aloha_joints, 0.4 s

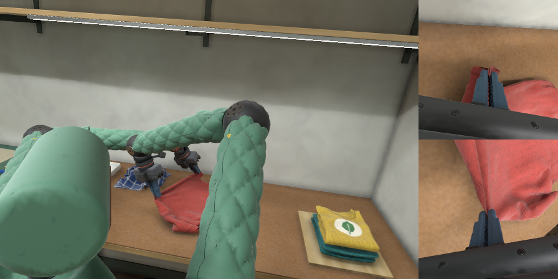R joints 123 -12 -116 87 117 -82 84, 642 290 81, 13 -33 -93, 2 -94 34, 3. L joints 102 53 -102 99 81 -52 -126, 921 285 73, 54 -26 -80, -1 -96 29, 4. Torso joints 447. Base. Camera -99 -338 680, 82 46 -35, 51 -86 7
[1.777, 0.931, -1.789, 1.723, 1.422, -0.902, -2.195, 0.04, 2.142, -0.212, -2.020, 1.526, 2.049, -1.430, 1.463, 0.03, 0.447, 0.000, 0.000, 0.000]

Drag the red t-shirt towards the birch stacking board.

[1.769, 0.966, -1.823, 1.730, 1.371, -0.877, -2.204, 0.06, 2.059, -0.285, -2.000, 1.448, 1.974, -1.497, 1.505, 0.00, 0.447, 0.000, 0.000, 0.000]
